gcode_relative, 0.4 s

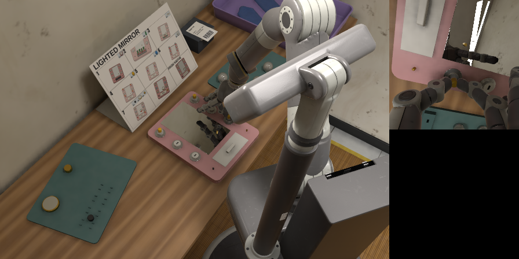R 490 22 62, 5 6 -100, 67 73 8, 6, tips 0 -16 175, 30 106 171, 0 14 177, -30 105 172. Base. Camera -357 430 1270, 55 -18 -81, -31 -95 0

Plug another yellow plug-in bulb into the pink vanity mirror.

G91 G1 X-0.4 Y-0.6 Z-13.0 A-0.2 B-0.4 C0.0 S0.0
